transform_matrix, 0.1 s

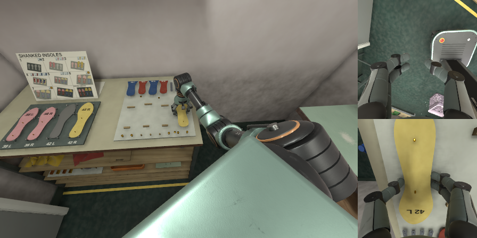R 554 -388 866, 0 0 -100, 47 88 0, 53, tips 0 -35 145, 12 34 147, -12 35 147. L 207 290 774, -3 13 -99, -11 -99 -12, 30, tips 0 24 145, 12 -23 147, -12 -23 147. Base. Head -36 52. Camera 113 -45 1512, 50 -36 -79, -59 -81 0
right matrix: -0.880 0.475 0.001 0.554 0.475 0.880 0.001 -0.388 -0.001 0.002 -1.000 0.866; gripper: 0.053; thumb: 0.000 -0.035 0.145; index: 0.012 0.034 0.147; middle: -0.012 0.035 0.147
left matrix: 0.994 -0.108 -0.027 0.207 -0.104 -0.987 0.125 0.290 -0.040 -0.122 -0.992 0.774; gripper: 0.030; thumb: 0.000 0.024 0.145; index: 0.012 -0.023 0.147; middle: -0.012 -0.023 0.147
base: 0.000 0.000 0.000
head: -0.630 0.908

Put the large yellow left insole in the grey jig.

right matrix: -0.880 0.475 0.001 0.553 0.475 0.880 0.001 -0.388 -0.001 0.002 -1.000 0.867; gripper: 0.037; thumb: 0.000 -0.025 0.144; index: 0.012 0.026 0.146; middle: -0.012 0.027 0.146
left index: 0.012 -0.023 0.146; middle: -0.012 -0.023 0.146
